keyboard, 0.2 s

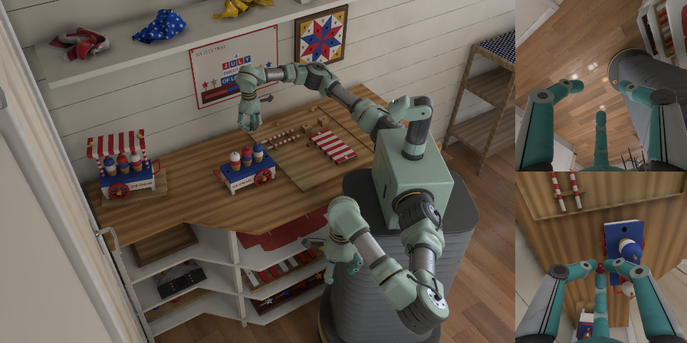R -78 1175 1529, 1 100 0, -15 0 -99, 12, tips 0 -14 146, 11 6 146, -13 7 145. L 175 1116 777, 0 100 0, -44 0 90, 60, tips 0 38 147, 33 -18 146, -33 -19 147. Base. Camera 1395, -3 68 73, 100 4 0

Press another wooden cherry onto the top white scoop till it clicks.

R> a24 r4 s39 q2 x12
